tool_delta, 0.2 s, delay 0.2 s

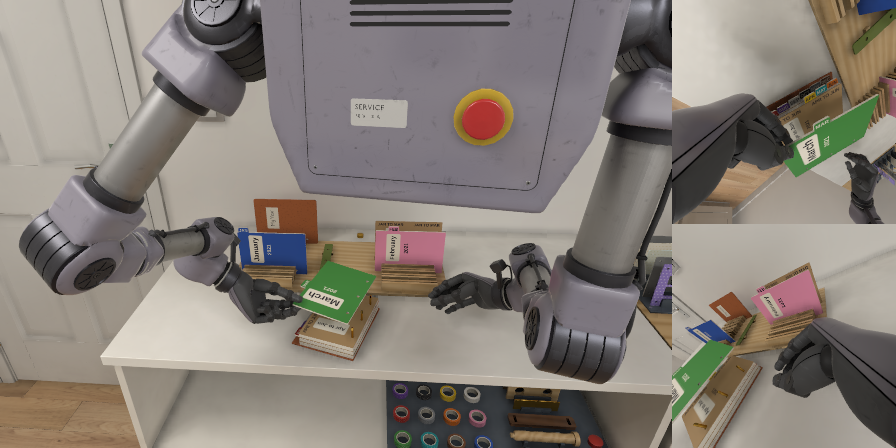R 211 608 804, -88 47 3, 11 15 98, 4, tips 15 37 125, 21 57 125, 5 57 125, -12 57 122, -30 58 110. L -94 581 768, 99 8 -10, 7 -99 -16, 0, tips 15 -42 124, 21 -54 125, 5 -53 125, -12 -43 55, -28 -40 50. Base. Camera 690, -1 46 89, 100 2 0

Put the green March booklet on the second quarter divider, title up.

R500500500t500500500i500500500m500499500r500500500l500500500 L499490501501500499500t505467482i499518491m500516490r500500500l500500500 B500500500
